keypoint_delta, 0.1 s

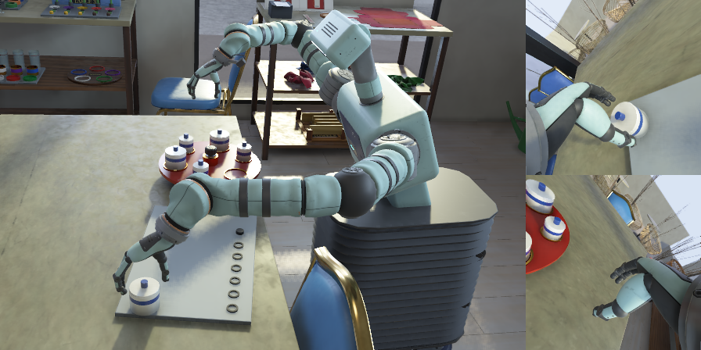R -140 614 1633, 0 100 0, -97 0 -24, 57, tips 13 4 105, 17 74 105, 3 74 105. L -179 693 823, 0 100 0, 91 0 42, 69, tips 13 2 105, 18 -80 105, 4 -80 105. Base. Camera 765, 3 48 88, 100 -7 0

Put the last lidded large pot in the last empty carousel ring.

R500500500504500501496500499t500499500i500500500m500500500 L499508500504499501496499497t500500500i500500500m500499501 B500500500
